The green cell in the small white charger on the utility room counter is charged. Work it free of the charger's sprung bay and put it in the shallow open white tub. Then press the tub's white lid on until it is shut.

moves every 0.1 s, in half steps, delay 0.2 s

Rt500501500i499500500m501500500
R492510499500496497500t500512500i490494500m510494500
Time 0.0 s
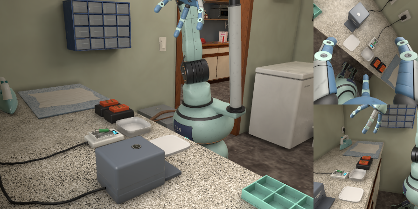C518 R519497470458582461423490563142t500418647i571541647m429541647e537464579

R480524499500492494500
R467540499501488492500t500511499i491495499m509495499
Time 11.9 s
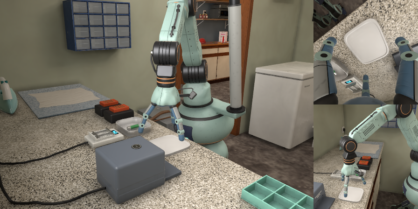C518 R509582451500600500460500409142t500418647i571541646m429541646e528480526

R500502500
R500514500
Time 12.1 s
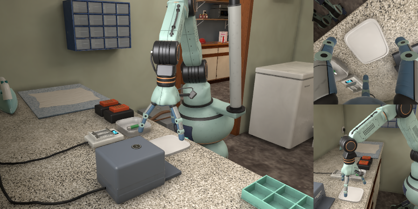C518 R509582451500600500460500409142t500418647i571541646m429541646e528480526

R501528502
R501536502
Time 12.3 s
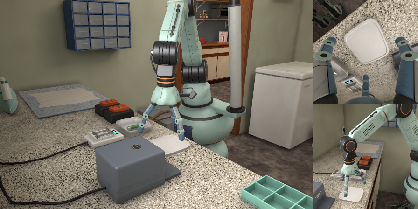C518 R509582451500600500459500409142t500418647i571541646m429541646e527480525

R500538503
R500536503
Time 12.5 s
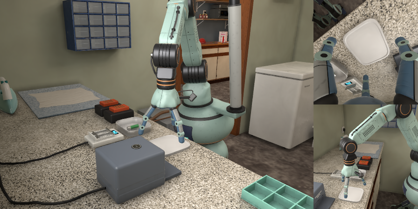C518 R509587451500600500459500409142t500418647i571541646m429541646e527481524

R500534503
R500528503500498500500
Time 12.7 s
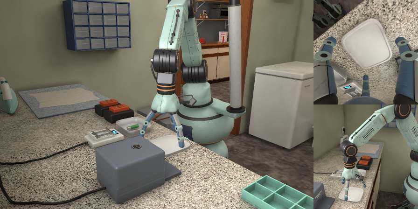C518 R509590451500600500459500409142t500418647i571541646m429541646e527482523

R501520502
hold
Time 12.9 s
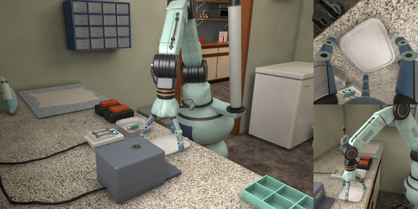C518 R509594451500600500460500408142t500418647i571541646m429541646e526483522

hold
R500504500
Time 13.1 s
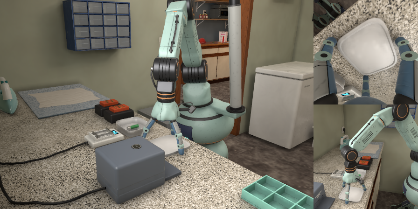C518 R509595452500600500460500408142t500418647i571542646m428542646e526484521

Rt500512500i490494501m511494501
Rt500504501i495497502m505497502
Rt500507502i490494504m510494504
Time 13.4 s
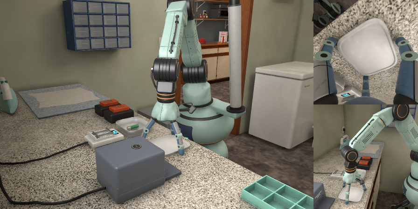C518 R509595452500600500460500408142t500419647i571541646m429541646e526484521

Rt500506503i490494504m509494504
Rt500507502m510494503
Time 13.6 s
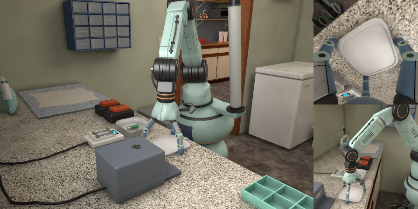C518 R509595452500600500460500408140t500422648i568539647m432539647e526483521

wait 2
R500494500
R498480501
